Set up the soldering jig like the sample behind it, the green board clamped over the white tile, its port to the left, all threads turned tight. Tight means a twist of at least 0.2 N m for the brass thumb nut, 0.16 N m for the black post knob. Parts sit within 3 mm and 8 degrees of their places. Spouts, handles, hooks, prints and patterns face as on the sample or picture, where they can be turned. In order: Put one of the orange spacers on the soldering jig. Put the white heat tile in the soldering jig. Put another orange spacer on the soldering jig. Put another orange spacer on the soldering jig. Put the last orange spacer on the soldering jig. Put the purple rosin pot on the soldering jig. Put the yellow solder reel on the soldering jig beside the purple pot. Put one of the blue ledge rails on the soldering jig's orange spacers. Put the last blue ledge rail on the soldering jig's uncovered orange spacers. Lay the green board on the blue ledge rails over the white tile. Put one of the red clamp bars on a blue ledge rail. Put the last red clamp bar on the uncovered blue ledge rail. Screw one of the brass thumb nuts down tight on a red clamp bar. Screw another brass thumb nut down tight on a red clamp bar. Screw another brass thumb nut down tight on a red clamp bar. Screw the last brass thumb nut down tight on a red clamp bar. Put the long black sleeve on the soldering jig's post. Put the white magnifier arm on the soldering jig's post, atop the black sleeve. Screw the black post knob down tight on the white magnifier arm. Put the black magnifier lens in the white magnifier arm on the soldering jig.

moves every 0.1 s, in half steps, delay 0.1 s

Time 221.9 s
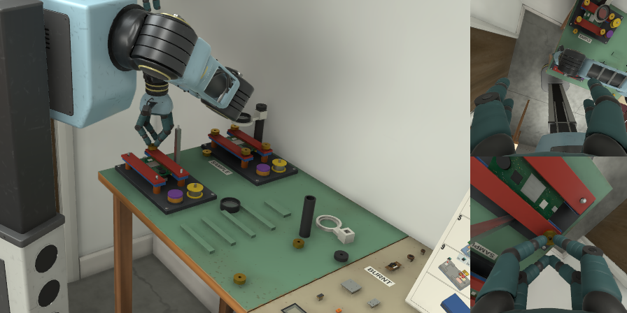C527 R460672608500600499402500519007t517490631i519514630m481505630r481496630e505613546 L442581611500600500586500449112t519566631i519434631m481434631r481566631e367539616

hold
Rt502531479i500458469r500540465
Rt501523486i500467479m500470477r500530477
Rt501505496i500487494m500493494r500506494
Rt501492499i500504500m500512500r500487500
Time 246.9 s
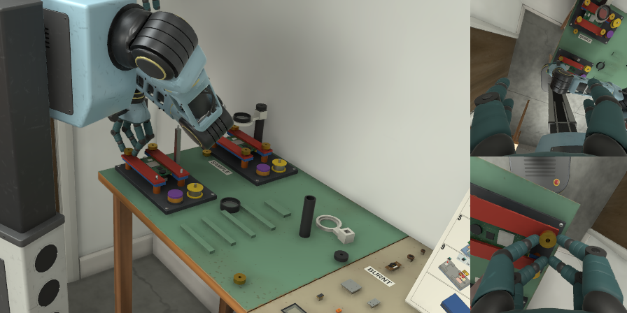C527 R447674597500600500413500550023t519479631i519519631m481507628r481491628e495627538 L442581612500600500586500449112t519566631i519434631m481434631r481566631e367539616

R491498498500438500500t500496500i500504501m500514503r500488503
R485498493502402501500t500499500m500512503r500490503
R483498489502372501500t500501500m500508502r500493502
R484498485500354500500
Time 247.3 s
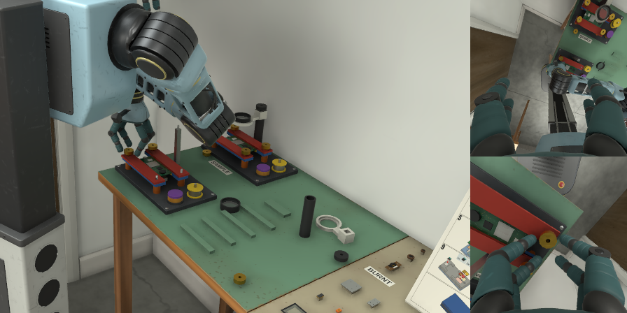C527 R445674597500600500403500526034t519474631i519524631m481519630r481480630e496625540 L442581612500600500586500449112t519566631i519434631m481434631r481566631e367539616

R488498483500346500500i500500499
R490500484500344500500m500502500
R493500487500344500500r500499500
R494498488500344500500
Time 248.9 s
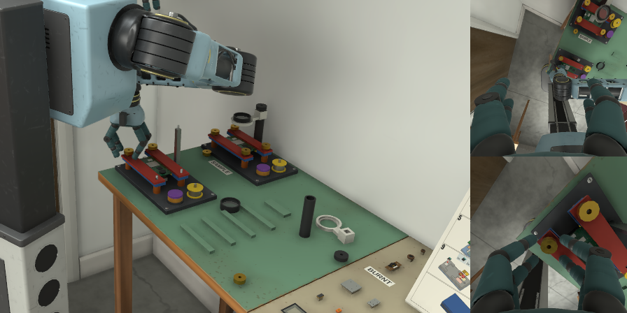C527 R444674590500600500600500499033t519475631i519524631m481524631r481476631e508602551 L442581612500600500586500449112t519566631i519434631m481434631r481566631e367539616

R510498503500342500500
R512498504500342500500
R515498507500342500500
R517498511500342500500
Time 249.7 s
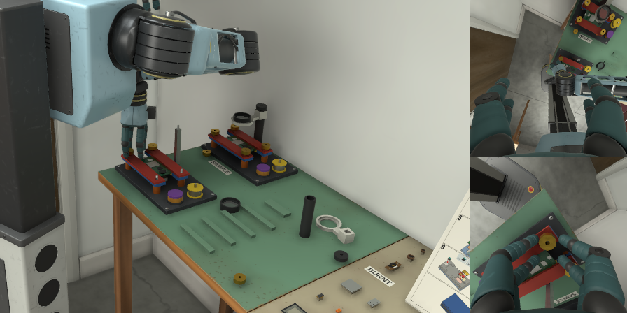C527 R448674593500600500488500599027t519479631i519522631m481522631r481479631e509592555 L442581612500600500586500449112t519566631i519434631m481434631r481566631e367539616

Ri500496501m500496500
R502500501i500496500
R501500498500500500500t500508497i500493497m500493497r500508497
R502500494500528500500t500516494i500482492m500483492r500518492
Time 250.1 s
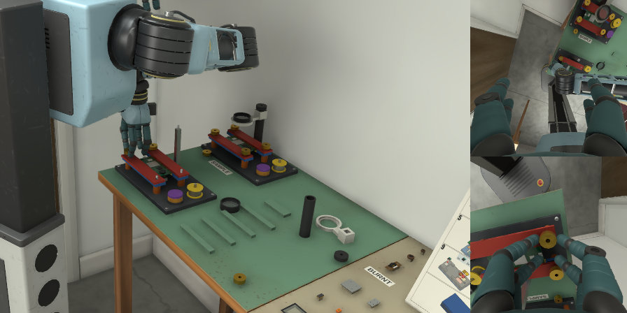C527 R448674595500600500457500590023t519479632i519519632m481517631r481483631e508590556 L442581612500600500586500449112t519566631i519434631m481434631r481566631e367539616

R503500487500560500500t500521491i500475487m500476487r500525486
R502498481500598500500t500519492m500481490r500520489
R500498477500628500500t500518493i500476489m500487494r500513494
R496498476500646500500m500488495r500511495e514526483
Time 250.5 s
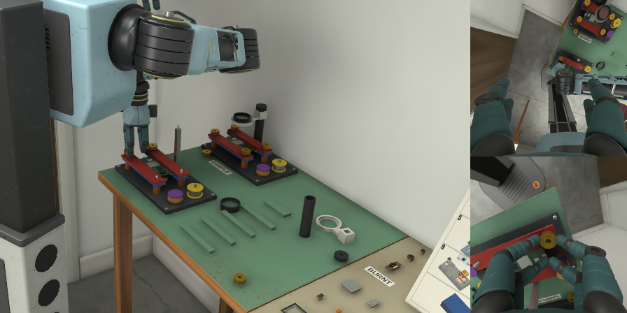C527 R449674593500600500481500598019t519482630i519517630m481506626r481495626e509591555 L442581612500600500586500449112t519566631i519434631m481434631r481566631e367539616

R491498475500656500500t500517494i500477490m500489495e509534482
R487498477500658500500t500516494i500478490m500490495
R483498479500660500500t500515495i500480491m500491496r500509495
R480500484500660500500t500514495i500481492m500493497r500508496
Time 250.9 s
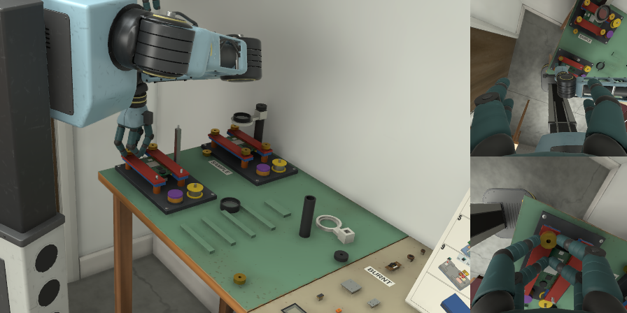C527 R448674590500600500558500582019t519483631i519518631m481506627r481495627e511596552 L442581612500600500586500449112t519566631i519434631m481434631r481566631e367539616

R476498489500660500500t500512496i500483493m500494498r500506497
R474500495500658500500i500484494m500495498r500505498
R474500500500658500500t500511496i500485494m500496498r500504498
R476500504500658500500t500509497i500486495m500497499r500503499
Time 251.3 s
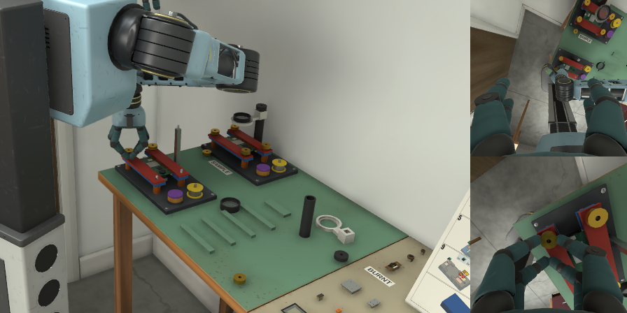C527 R445674588500600500600500508019t518483631i519518631m481507627r481495627e509601551 L442581612500600500586500449112t519566631i519434631m481434631r481566631e367539616

R477500510501660498500i500487495m500498499r500502499
R480500515501660498500t500508497m500499499
R484498518500660500500t501508498i500488496r500501500
R490498520500658500500t501507498m500499500
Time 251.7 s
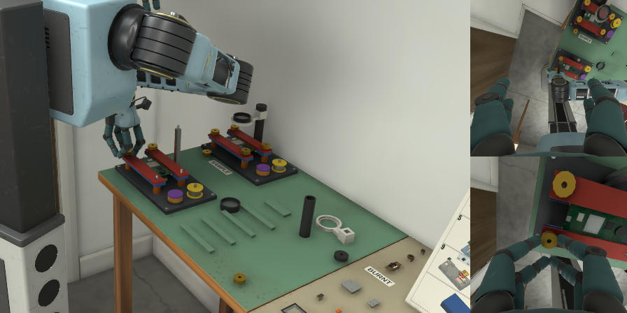C527 R441674589500600500571500429020t518483631i519519631m481507627r481494628e505607550 L442581612500600500586500449112t519566631i519434631m481434631r481566631e367539616

R494500521502658501500t501508498i499487495m500498499r500502499
R500500523501658498500e474540485
R504500521501658498500t500507498i499488496m500499500r500501499
R510500520500658500500t500506498i499489497m500501500r500500499
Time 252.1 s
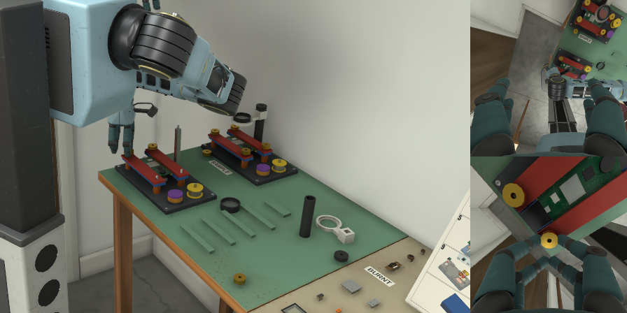C527 R440674593500600500492500400020t519483631i519519631m481507627r481494628e501613548 L442581612500600500586500449112t519566631i519434631m481434631r481566631e367539616

R514500518500658500500i499490497r500499500
R517500514500660500500t500505498m500501500
R521500509501660498500i499489496
R523500506501660498500t500507498i500488496m500499500r500501500
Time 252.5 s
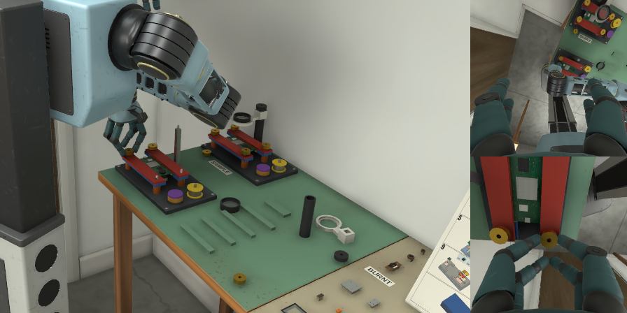C527 R442674596500600499419499441020t519482631i519519631m481508628r481493627e498619545 L442581612500600500586500449112t519566631i519434631m481434631r481566631e367539616

R524500501501656498500t500510497i500486495m500496499r500504499
R522500497501640498500t500511496i500484494m500494498r500506498
R518500494500616500500i500485495r500505498
R512498494502576501500i500487495m500497498r500503498
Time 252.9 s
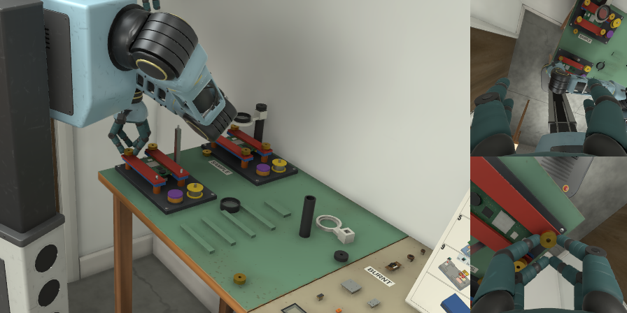C527 R445674597500600499402500522020t519482631i519518630m481507628r481494627e496624540 L442581612500600500586500449112t519566631i519434631m481434631r481566631e367539616

R505498497502542501500t500509497i500488496m500498499r500502499
Rm500499499r500501499
hold
Rm500498499r500502499
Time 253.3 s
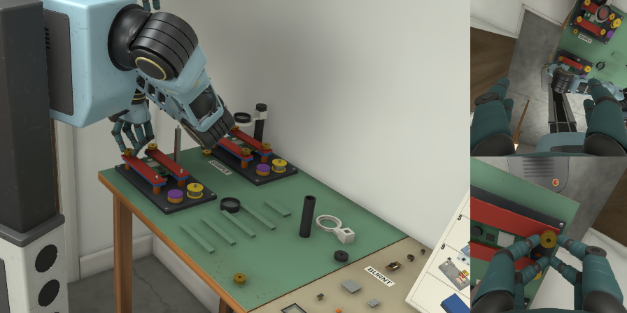C527 R447674596499600500415500553020t519482631i519518631m481507627r481494627e495627538 L442581612500600500586500449112t519566631i519434631m481434631r481566631e367539616

Rt500510497i500486495m500497499r500503499
Rt500508497i500490496r500502499
R498500499501498498500t500503499i500496499m500499500r500501500
Rt500499500i500501500m500501500r500499500
Rt500497500i500503500m500504500r500496500
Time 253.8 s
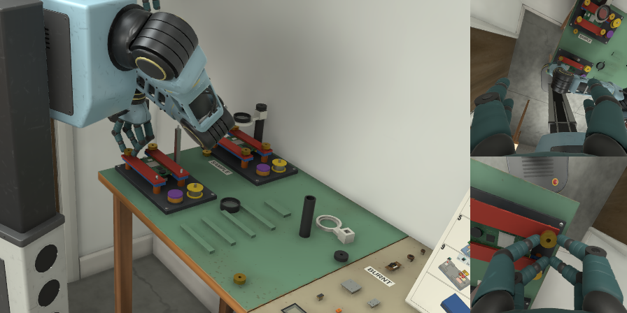C527 R447674596500600500415500553021t519481631i519518631m481508628r481494627e495627538 L442581612500600500586500449112t519566631i519434631m481434631r481566631e367539616

R498498499500494500500t500495500i500505500m500506500r500494500
R496498499500470500500t500494500i500507500m500511502r500487502
R490498500500438500500i500504500m500512503r500487503
R485500496500400500500t500499500m500510503r500489503
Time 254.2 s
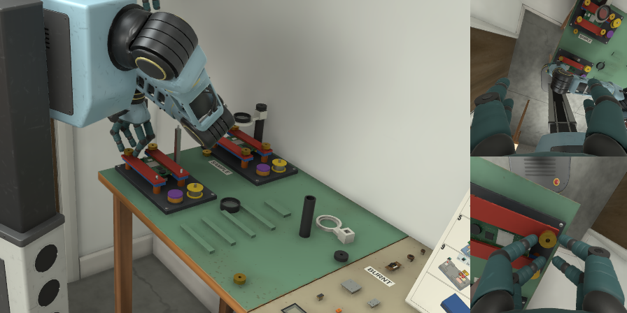C527 R446674597500600500411500546032t519476631i519524631m481515628r481486628e495626538 L442581612500600500586500449112t519566631i519434631m481434631r481566631e367539616

R482500491500372500500m500507502r500493502
R484498485500354500500r500496501e519472520
R488498483500346500500
R491498483500342500500
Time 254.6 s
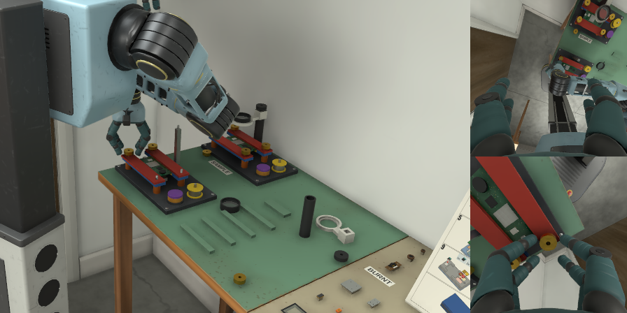C527 R444674596500600500402500480033t519475631i519524631m481523631r481477631e498622542 L442581612500600500586500449112t519566631i519434631m481434631r481566631e367539616

R493500487500342500500m500501500r500499500
R493500487500342500500
R496500486498342499500
R497498488498342499500
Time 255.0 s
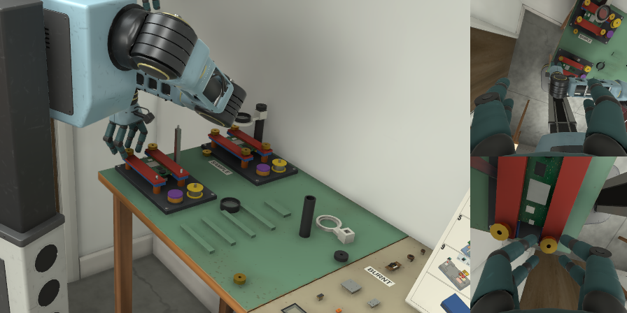C527 R442674594500600501451500413033t519476631i519524631m481524631r481476631e501617545 L442581612500600500586500449112t519566631i519434631m481434631r481566631e367539616

R500498487500342500500
R503498487500342500500
R506498487500342500500
R507498488500342500500
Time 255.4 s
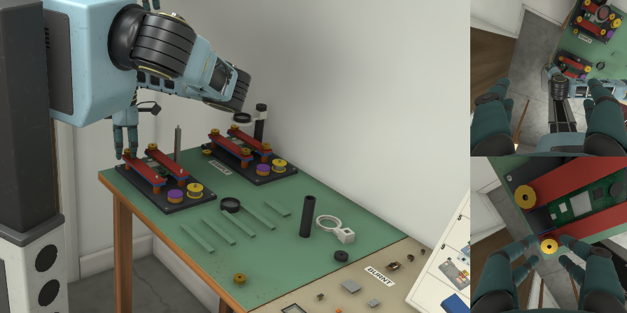C527 R442674592500600500535500406033t519476631i519524631m481524631r481476631e504611548 L442581612500600500586500449112t519566631i519434631m481434631r481566631e367539616

R509498489500342500500
R509500492500340500500
R512500494500340500500
R512500497500340500500
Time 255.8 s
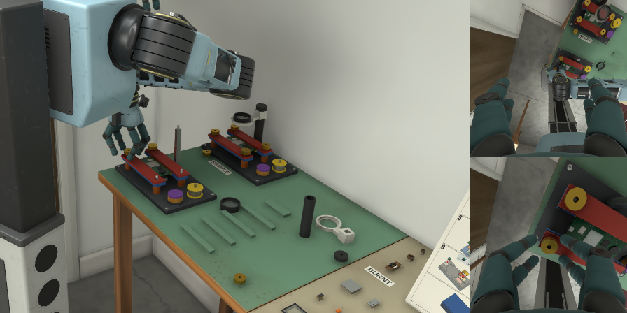C527 R443674591500600500594500466033t519476631i519524631m481524631r481476631e507604551 L442581612500600500586500449112t519566631i519434631m481434631r481566631e367539616

R511498499498342499500e508470509
R512498501500342500500
R510498503500342500500
R512498504500342500500
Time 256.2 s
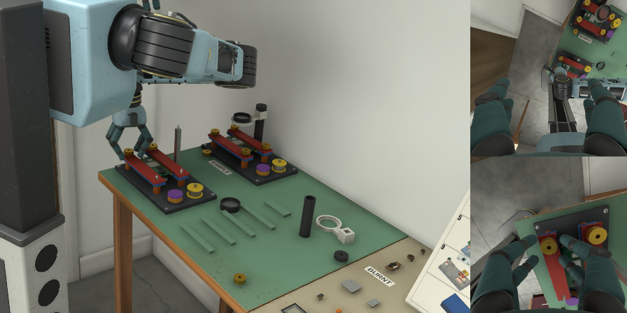C527 R445674591500600500587500550033t519476631i519524631m481524631r481476631e508599552 L442581612500600500586500449112t519566631i519434631m481434631r481566631e367539616

R515500507500342500500
R515498510500342500500
R516500512500344500500t500505500i500496500m500495500r500504500
R510498516500360500500
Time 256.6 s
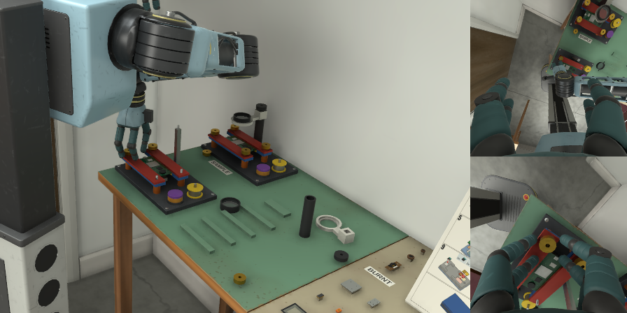C527 R447674592500600500518500598033t519476631i519524631m481524631r481476631e509594554 L442581612500600500586500449112t519566631i519434631m481434631r481566631e367539616

R506498515500384500500t500505500i500496500r500504500
R503498510500422500500t499500500i500496500m500495500r500504500
Ri500496500r500504500
Ri500496500r500504500
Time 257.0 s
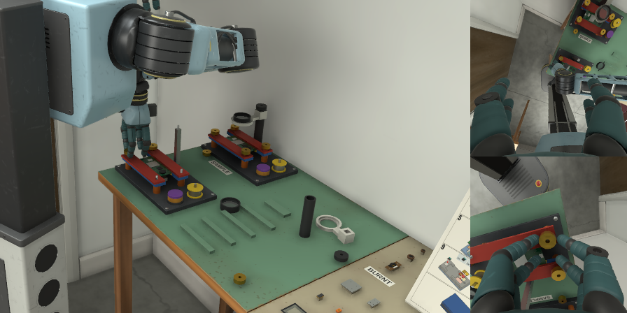C527 R448674595500600500459500591025t519479631i519520631m481518631r481481631e508591555 L442581612500600500586500449112t519566631i519434631m481434631r481566631e367539616

R500500497500500500500t500506498i500494498m500494498r500506498
R501500493500530500500t500514495i500483493m500483493r500516493
R503500487500562500500t500521491i500473486m500473486r500526486
R502498481500600500500t500521491i500471485m500476486r500524487
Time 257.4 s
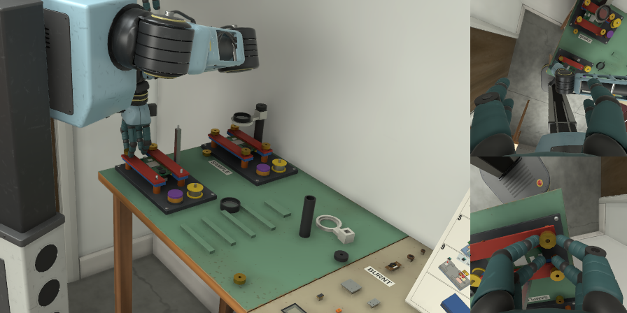C527 R449674594500600500463500593020t518481630i519517630m481508628r481491628e508591555 L442581612500600500586500449112t519566631i519434631m481434631r481566631e367539616

R500498477500628500500t501521492i500471485m500483490
R497498475500646500500r500517491
R491498475500654500500r500516491
R486498476500658500500t500519492i500472486m500484491r500515492
